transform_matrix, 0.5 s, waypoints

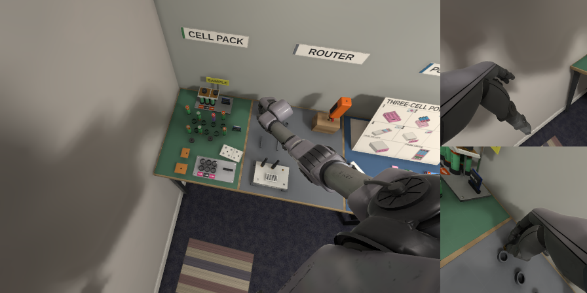R 467 -549 36, 0 0 -100, 85 -53 0, 7, tips 15 36 124, 21 57 125, 5 59 125, -12 42 57, -28 39 51. L 195 293 269, 22 -20 -96, -89 -45 -11, 96, tips 15 12 123, 26 -105 124, 5 -106 125, -16 -106 122, -40 -102 103. Base. Camera 202 -37 960, 27 -24 -93, -66 -75 0
right matrix: 0.534 0.845 0.004 0.467 0.845 -0.534 -0.003 -0.549 0.000 0.004 -1.000 0.036; gripper: 0.007; thumb: 0.015 0.036 0.124; index: 0.021 0.057 0.125; middle: 0.005 0.059 0.125; ring: -0.012 0.042 0.057; little: -0.028 0.039 0.051
left matrix: 0.406 -0.888 0.217 0.195 -0.871 -0.448 -0.200 0.293 0.275 -0.108 -0.955 0.269; gripper: 0.096; thumb: 0.015 0.012 0.123; index: 0.026 -0.105 0.124; middle: 0.005 -0.106 0.125; ring: -0.016 -0.106 0.122; little: -0.040 -0.102 0.103
base: 0.000 0.000 0.000

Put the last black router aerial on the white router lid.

right matrix: 0.447 0.894 0.007 0.404 0.894 -0.447 -0.018 -0.516 -0.014 0.014 -1.000 0.063; gripper: 0.000; thumb: 0.018 0.060 0.113; index: 0.020 0.042 0.119; middle: 0.005 0.047 0.119; ring: -0.012 0.043 0.056; little: -0.027 0.039 0.051
